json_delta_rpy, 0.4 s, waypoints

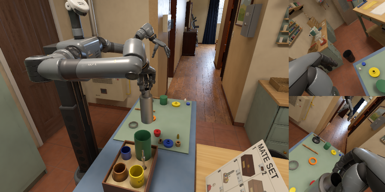R 510 -367 364, 2 4 -100, 31 95 4, 31, tips 16 22 123, 26 69 125, 6 69 124, -13 42 57. L 567 215 376, 0 0 -100, -100 0 0, 96, tips 17 13 122, 29 -106 123, 6 -107 125, -18 -107 121. Base. Camera 589 -1009 663, -12 88 -46, 99 11 -4

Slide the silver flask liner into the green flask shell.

{"right": {"position": {"x": -8.7, "y": -88.3, "z": 16.2}, "rotation": {"roll": 0.0, "pitch": 0.2, "yaw": -2.2}, "grip": 0.17, "thumb": {"thumb_x": 3.7, "thumb_y": 27.7, "thumb_z": -8.8}, "index": {"index_x": -1.0, "index_y": -15.8, "index_z": -4.9}, "middle": {"middle_x": 0.0, "middle_y": -12.7, "middle_z": -4.9}, "ring": {"ring_x": 0.1, "ring_y": 0.0, "ring_z": -0.1}}, "left": {"position": {"x": -0.2, "y": 0.1, "z": 0.0}}}
